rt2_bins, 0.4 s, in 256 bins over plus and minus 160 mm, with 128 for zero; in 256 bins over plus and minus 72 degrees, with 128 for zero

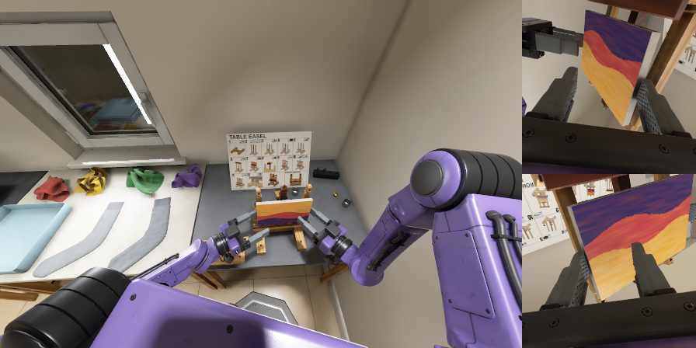R 435 -74 226, 62 77 -11, -77 63 6, 52. L 371 82 225, 70 -71 -5, 70 70 -11, 71. Base. Camera 126 17 788, 63 15 -77, 23 -97 0

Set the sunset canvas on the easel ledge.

0 129 128 128 128 128 128 119 129 128 128 128 128 128 66 128 128 128
